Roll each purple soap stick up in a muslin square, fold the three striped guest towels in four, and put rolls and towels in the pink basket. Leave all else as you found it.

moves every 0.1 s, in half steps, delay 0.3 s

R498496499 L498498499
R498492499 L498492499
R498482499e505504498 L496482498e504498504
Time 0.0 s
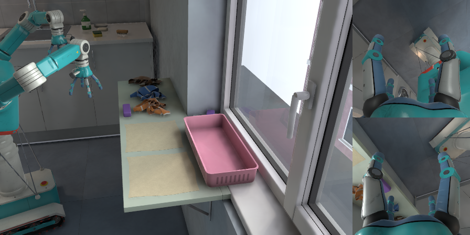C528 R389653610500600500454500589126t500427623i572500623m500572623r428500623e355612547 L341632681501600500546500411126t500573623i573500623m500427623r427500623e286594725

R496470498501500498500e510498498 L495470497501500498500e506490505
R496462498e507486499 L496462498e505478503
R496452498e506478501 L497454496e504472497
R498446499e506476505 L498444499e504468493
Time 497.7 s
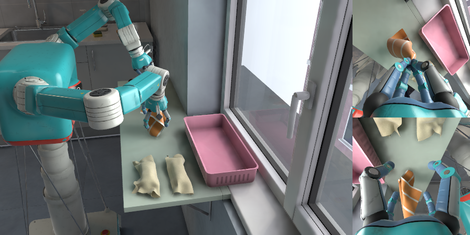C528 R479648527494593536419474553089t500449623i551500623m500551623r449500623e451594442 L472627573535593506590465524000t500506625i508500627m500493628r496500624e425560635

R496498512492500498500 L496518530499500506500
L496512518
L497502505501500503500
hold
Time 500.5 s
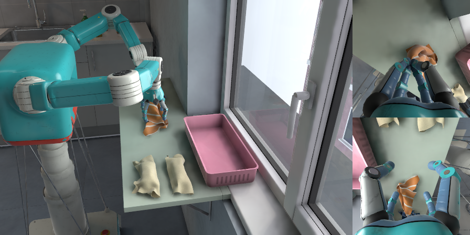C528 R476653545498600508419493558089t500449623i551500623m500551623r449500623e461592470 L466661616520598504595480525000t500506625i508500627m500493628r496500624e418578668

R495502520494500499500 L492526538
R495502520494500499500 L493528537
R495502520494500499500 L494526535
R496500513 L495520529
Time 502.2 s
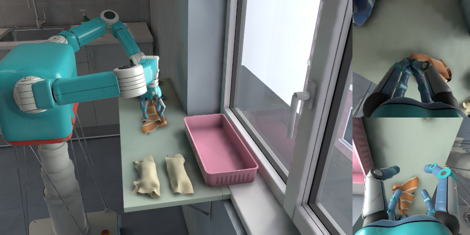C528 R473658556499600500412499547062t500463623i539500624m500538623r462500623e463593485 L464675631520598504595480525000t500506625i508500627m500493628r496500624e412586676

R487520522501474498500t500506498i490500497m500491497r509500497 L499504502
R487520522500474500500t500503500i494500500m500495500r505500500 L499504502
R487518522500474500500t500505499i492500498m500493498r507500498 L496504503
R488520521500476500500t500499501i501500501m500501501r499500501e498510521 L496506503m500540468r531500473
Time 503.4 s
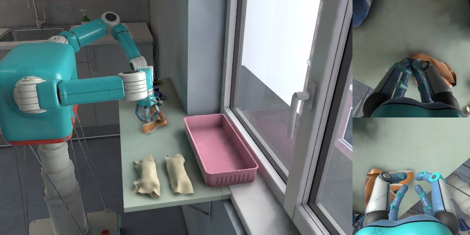C528 R465673571499600500400499500031t500477623i522500622m500522623r478500623e462603500 L463680633520598504595480525000t500506625i508500627m500494628r496500623e413588676

R494526517 L496506503
R494520513 L497506501
R496512509 L499504502
R496506504
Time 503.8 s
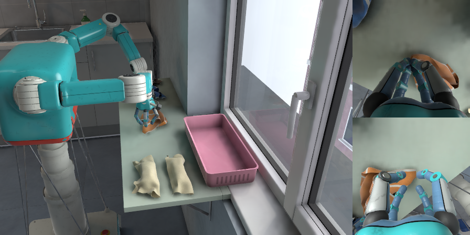C528 R464680574499600500400499500034t500476623i524500623m500523623r477500623e461608504 L463682633520598504595480525000t500506625i508500627m500494628r496500623e413589677

R497500501
hold
hold
R499504502
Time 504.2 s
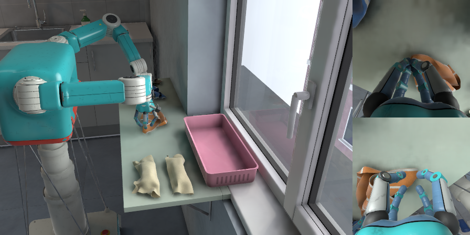C528 R463682576499600500400499500034t500476623i524500623m500523623r476500623e460609506 L463683634520598504595480525000t500506625i508500627m500494628r496500623e413590677

R501512503
R500520504
R500524504
R499522502
R499518502
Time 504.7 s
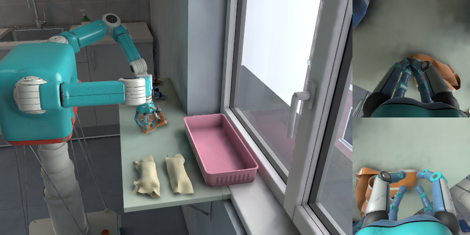C528 R464685576499600500400499500034t500476623i524500623m500523623r476500623e460611507 L463683634520598504595480525000t500506625i508500627m500494628r496500623e413590677

R499512502
R498506499
hold
Rr498500501
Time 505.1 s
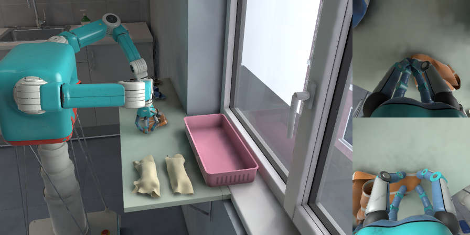C528 R464689577499600500400499500034t500476623i524500623m500523623r478500622e459614508 L463683634520598504595480525000t500506625i508500627m500494628r496500623e413590677

hold
Rr497500502
Rt500504500i496500500m500496500r501500502 Li462500469m500539469r530500474
Rt500505500i495500500m500495500r502500501 Lt500483488i473500479m500528479r520500483
Rm500495500r503500501 L499496502t500503496i496500492m500504492r499500495
Rt500505500i495500500m500495500r504500501 L499494502t500515499i514500496m500482497r482500500
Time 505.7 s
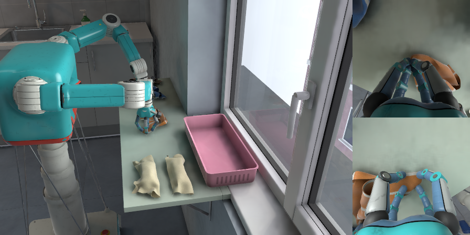C528 R464689577499600501400499500033t500477623i523500623m500523623r478500622e459614507 L463683634520598504595480525000t500506625i508500627m500494628r496500623e413590677

Rt500505500i495500500m500495500 L499494502t500518499i516500497m500477498r478500501
Ri495500500m500494500r503500501 L499494502t500518500i517500498m500481498r482500503
Rt500505500i495500500m500494500r504500501 L499494502t500508500i510500500m500491499
Rt500505500i495500500m500494500r504500501 L499494502t500501500i503500500r497500500
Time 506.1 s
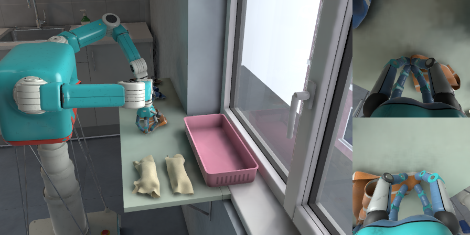C528 R464689577499600501400499500021t500483623i518500623m500518624r482500623e459614507 L463682634520598504595480525019t500517623i515500623m500485624r486500622e413589677

Rt500505500i495500500m500494500r504500501 L498494504
Rt500505500i494500500m500494500r504500501 Li499500501
Rt500505500i494500499m500493499r499500500 L499496502
Rt500505500i493500499m500493499
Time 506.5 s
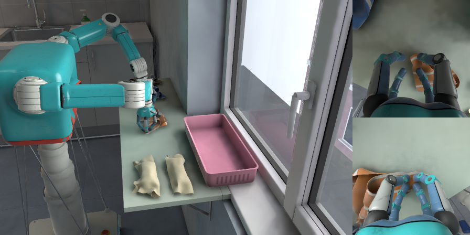C528 R464689577499600501400499500010t500489623i513500624m500512624r486500623e459614507 L463682635520598504595480525036t500525623i525500623m500476623r476500623e412589677

Rt500505500i492500499m500497499
Rt500505500i497500498 L498496499
Rt500506500i497500498m500498498
R498506499t500506499
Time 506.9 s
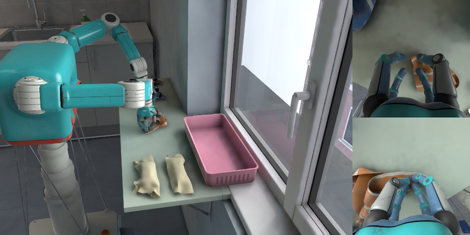C528 R464689577499600501400499500002t500494624i511500625m500510625r485500623e459614507 L463681635520598504595480525035t500524623i524500623m500476623r476500623e412589677

Rt500506496i486500494m500486494r508500497
Rt500514489i474500485m500473484r520500489
Rt500521483i465500474m500464473r529500480 L498494499
R499500497t500522482i465500472m500464472 L498486499
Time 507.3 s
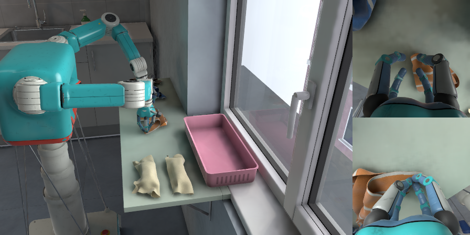C528 R464689577499600500400499500001t500498624i511500624m500512625r486500623e459614508 L463681635520598504595480525035t500524623i524500623m500476623r476500623e412589677

R499496497t500522483i467500473 L497474496
R499490497e502488496 L496464496
R498486495503500499500 L496462491
R499484493506500501500 L494468486499500502500
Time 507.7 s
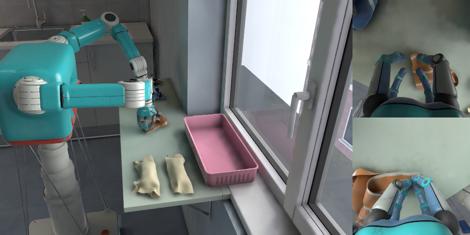C528 R464688577499600500400499500000t500498623i507500624m500510624r493500619e460614507 L463679634520598504595480525035t500524623i524500623m500476623r476500623e411587678

R500486491513500502500r521500484 L493476479499502506500
R499488488521500504500 L493484470499502511500
R499488484527500504500 L494492463497502514500e522492478
R499488484529500505500 L493496461497504514500
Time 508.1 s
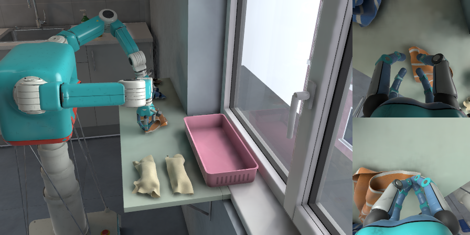C528 R464686575499600505400499500000t500497623i507500624m500510624r493500619e461612503 L462672631518598503595482524035t500524623i524500623m500476623r476500623e411584677

R499488484529500505500 L493496461498504513500
R499490484529500505500 L490496462497504514500
R498492486527500504500 L490498462498504513500
R500494487521500504500 L493502461499504511500
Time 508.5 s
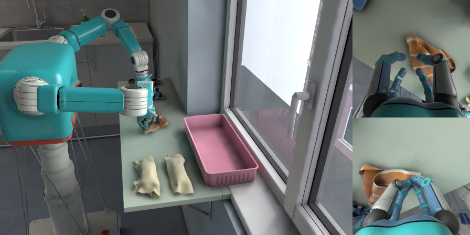C528 R464684573495596526400495500000t500497623i507500624m500510624r493500619e463614488 L460671623508600501597492522035t500524623i524500623m500476623r476500623e416583672

R500494487514500503500 L494506463499502506500
R500494487 L493510465499502502500
R499496488502500501500 L492512462500504500500
R501498489 L492514462500504500500
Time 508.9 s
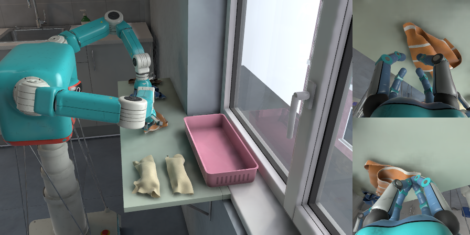C528 R465682570493591541400493499000t500497623i507500624m500510625r493500619e462617477 L459672614500600500598500520035t500524623i524500623m500476623r476500623e421585666

R501498489 L494512468
R499496493 L496508476500502500500
R498496495 L496504485
R499498497
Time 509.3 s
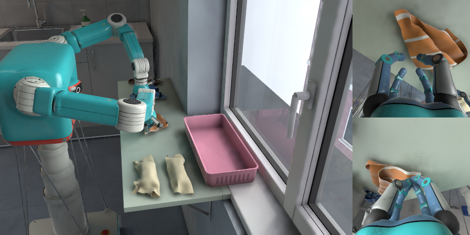C528 R465682567492590542400492499000t500497623i507500624m500510625r493500619e462617475 L457676607499600500598501518035t500524623i524500623m500476623r476500623e425587661

hold
hold
hold
L498498499
R500496500
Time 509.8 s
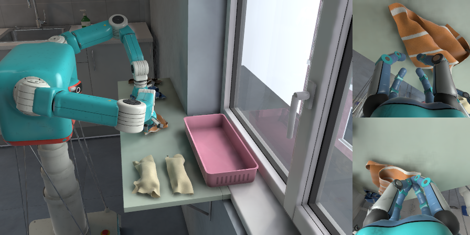C528 R465682567492590542400492499000t500497623i507500624m500510625r493500619e462617474 L457676605499600500599501517035t500524623i524500623m500476623r476500623e426588660

R505494498 L499502497500504500500
R511494496 L499504493500510500500
R516492495 L499506488500514500500
R520490492 L499508488498516499500
R521490493 L499508488498516499500
R521490493e501490498 L497508487500516500500
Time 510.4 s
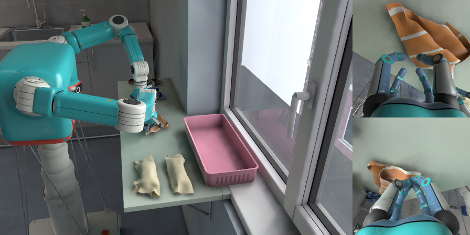C528 R467682566492591542400492499000t500497623i507500624m500510625r493500619e462617474 L457678604499600500599501512035t500524623i524500623m500476623r476500623e427589658

R520490492 L497508487500518500500
R519492494 L498508490500516500500
R515494496 L499506493501512498500
R509494496 L500502496501508498500
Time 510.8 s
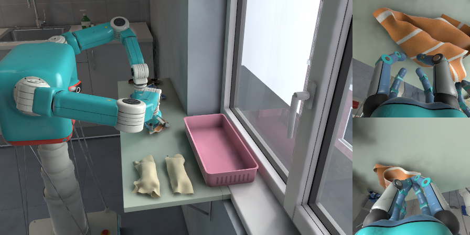C528 R472680565493591542400492499000t500497623i507500624m500510625r493500619e462615473 L457680601499600500600501499035t500524623i524500623m500476623r476500623e429591657

hold
L498498499
hold
hold
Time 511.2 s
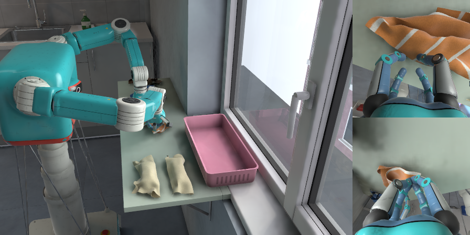C528 R475679564492591542400492499000t500497623i507500624m500510625r493500619e462615472 L457682600500600500600500491035t500524623i524500623m500476623r476500623e430592655

hold
L494502499
L491506500e502500496
L487512500e503500495
L485514499e501504498
L487516498
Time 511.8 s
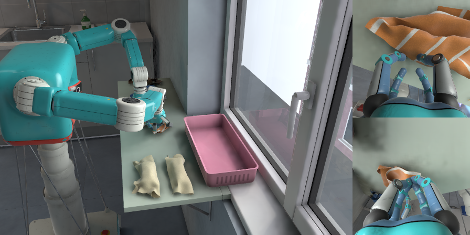C528 R475679564493591542400492499000t500497623i507500624m500510625r493500619e462615472 L456683599500600500600500491035t500524623i524500623m500476623r476500623e430592655

L491514500
L494510499
L496512500
L498510499
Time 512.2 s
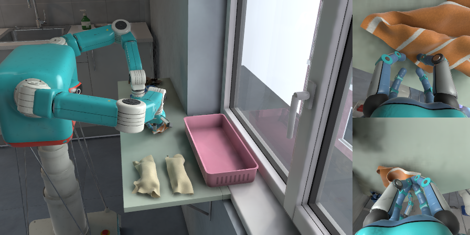C528 R475679564492591542400492499000t500497623i507500624m500510625r493500619e462616472 L454687599500600500600500491035t500524623i524500623m500476623r476500623e430593655

L500506500
Lt500501501
Lt500502502
hold
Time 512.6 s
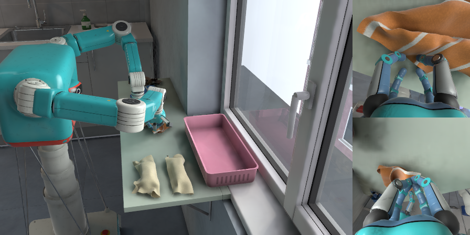C528 R475679564493591542400492499000t500497623i507500624m500510625r493500619e462616472 L454688599501600500600499491033t500522622i524500623m500476623r476500623e431595654

Lt500503502
R500498500
R503496495 Lt500504502
R504494487
R508492479 Lt500505502
R510492476
R511490474 Lt500505502
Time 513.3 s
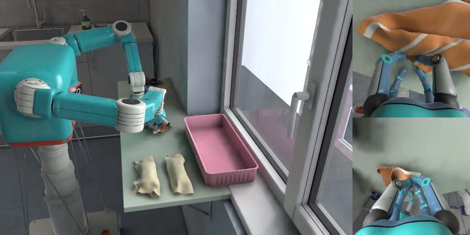C528 R476679562493591542400492499000t500497623i507500624m500510625r493500619e462616471 L454688599501600500600499491033t500522623i524500623m500476623r476500623e431595655

R509492473 Lt500506502
R509494473
R507494472
R508496470 L497506501
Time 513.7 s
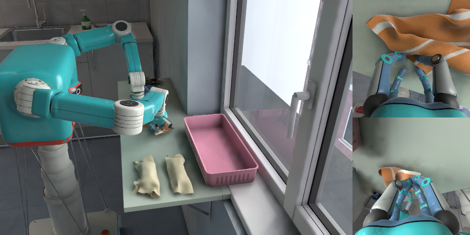C528 R478678557493590542400492499000t500497623i507500624m500510625r493500619e461615466 L454688599501600500600499491033t500522623i524500623m500476623r476500623e431595655

R505498471 Lt500506502
R505500471
R505500471 Lt500506503
R506500470 Lt500506503
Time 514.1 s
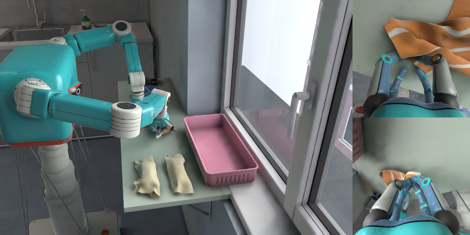C528 R480677550493591542400492499000t500497623i507500624m500510625r493500619e460615461 L454688599501600500600499491034t500523623i524500623m500476623r476500623e431595655

R506500470
R504500475
R503500481
Lt500502501
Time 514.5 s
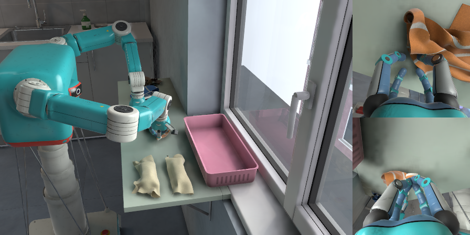C528 R481678545493590542400492499000t500498623i507500624m500510625r493500619e459615457 L454688599501600500600499491036t500525624i524500623m500476623r476500623e431595654

R504496496m500469474 Lt500501500
hold
R499496502 Lt500501500
Lt500500501
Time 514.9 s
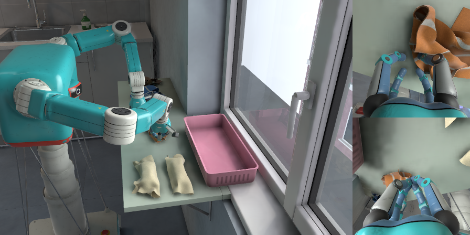C528 R481678542493591542400492499000t500498623i507500623m500506623r493500619e457615454 L454688599501600500600498490037t500526624i524500623m500476623r476500623e431594655

Lt500499500
hold
Rt500519486i472500478m500473479r518500487 L494500504
Rt500512491i480500487m500481487r510500494 L492488503
Rt500505496i490500494m500491494r500500499 L493470501t500499500
Rt500502498i495500497m500496498r496500502 L492452498
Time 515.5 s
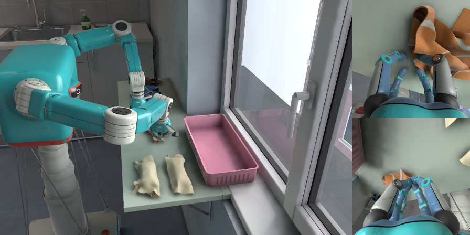C528 R481678542493591542400492499000t500498623i507500623m500506623r493500619e458615454 L454688599501600500600499491036t500525623i524500623m500476623r476500623e430594655

Ri495500497 L493446492
Rm500496497r497500501 L494450486
L494456477
L495460466
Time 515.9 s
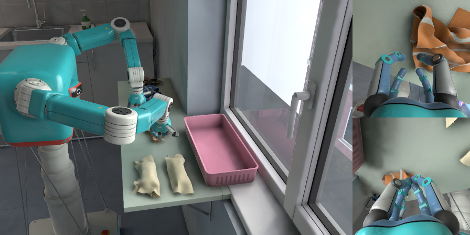C528 R481678542493591542400492499000t500496623i509500624m500507623r490500620e458615454 L453680598500600500600500491035t500524623i524500623m500476623r476500623e429589656

Rt500503498i494500497r500500501 L495468464
Rm500495498r501500500 L496476471
L497486483
L499494493
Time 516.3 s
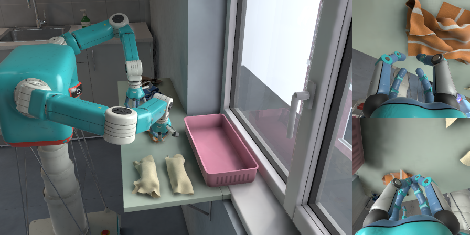C528 R481678542493591542400492499000t500496623i509500624m500507623r488500621e458615454 L452671592500600500600500491035t500524623i524500623m500476623r476500623e429585652

hold
Rr501500500
Ri495500497
L499502502500502500500
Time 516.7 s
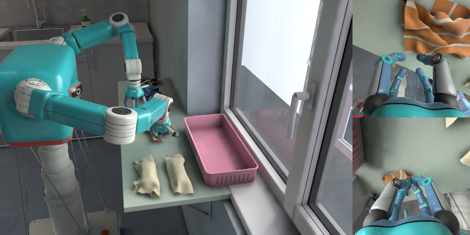C528 R481678542493591542400492499000t500496623i509500624m500507623r489500621e458615454 L452670590500600500600500491035t500524623i524500623m500476623r476500623e430584651

Rr502500500 L504512502
L507524504500504500500
Rt500502498 L509534504500506500500
L509538504500506500500
L507540504500504500500e509522491
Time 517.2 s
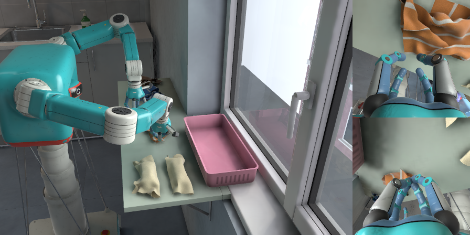C528 R481678542493591542400492499000t500496623i509500624m500507623r489500621e458615454 L453673590500600500599500489035t500524623i524500623m500476623r476500623e431586650

L505540503
L500542500
Rt500499500i498500500m500497500r502500501 L498536499
L498526499
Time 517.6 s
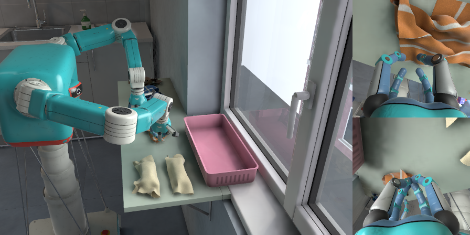C528 R481678542493591542400492499000t500496622i509500624m500507623r489500622e458615454 L455682591499600500599501486035t500524623i524500623m500476623r476500623e433592649

Ri498500500 L498514499
Rr504500500
Rt500501500i497500499r505500500 L497504501
Rt500499500r505500500
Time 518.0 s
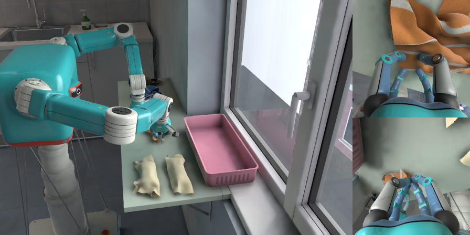C528 R481678542493591542400492499000t500494623i510500625m500506624r490500623e458615454 L455688591500600501599500486035t500524623i523500623m500476623r476500623e434596648

Rt500497500m500497499r506500499
Rt500499498i497500497m500495497r505500497
Rt500502498i494500496m500493496r507500496 Lt500495500i497500501m500505500r504500500
Rt500510493i484500489m500482488r517500488
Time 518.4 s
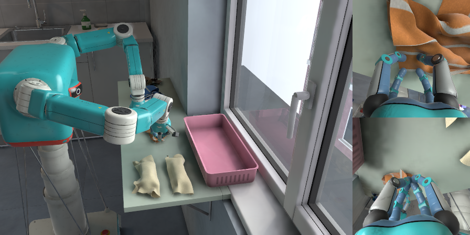C528 R481678542493591542400492499000t500493623i510500625m500506624r491500625e458615454 L455689591500600501599500486035t500524623i523500622m500476623r476500623e434596648

Rt500511493i481500488m500480487r520500487 Lt500495500i497500501
Rt500504498i492500496m500490495r510500495 Lt500495500i497500501m500505500r504500500
Rt500500501i497500498m500495497r505500497 Lt500495500i497500501m500505500r504500500
Rt500500501m500495497r504500497 Lt500495500i497500501m500505500r504500500
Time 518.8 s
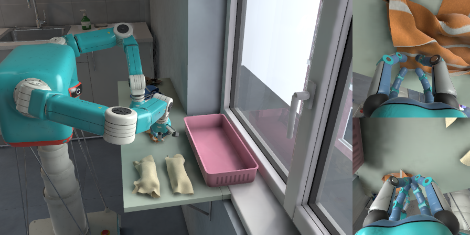C528 R481678542493591542400492499000t500494620i508500623m500504623r493500623e458615454 L455689591500600501599500486026t500519623i520500622m500480623r479500623e434596648

Rt500501499i496500498 Lt500495500i497500501m500506500r504500500
Lt500495500i497500501m500506500r505500500
Rt500501499 Lt500495500i497500501m500506500r505500500
Lt500494499i496500500m500507499r506500500
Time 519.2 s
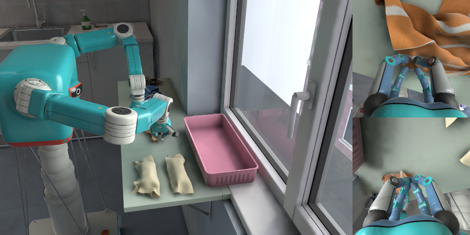C528 R481678542493591542400492499000t500493622i509500623m500505623r491500623e458615454 L455688591500600501599500486017t500514623i516500622m500484624r483500623e434596648

Rm500495497 Lt500493499i499500500m500502499r506500500
Lt500498499r507500500
Ri496500498 Li501500500r506500500
Lt500500499r506500499
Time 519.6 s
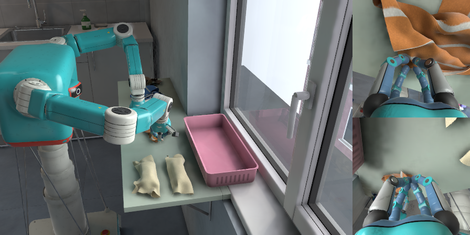C528 R481678542493591542400492499000t500493621i509500623m500505623r491500623e458615454 L455688591500600500599500486011t500510624i514500623m500486625r487500624e434596648

Lt500498499i499500500m500502499r503500499
Lt500490495i488500494m500514493r513500492
Lt500482489i477500486m500525484r524500483
Lt500477484i471500478m500530477r530500475
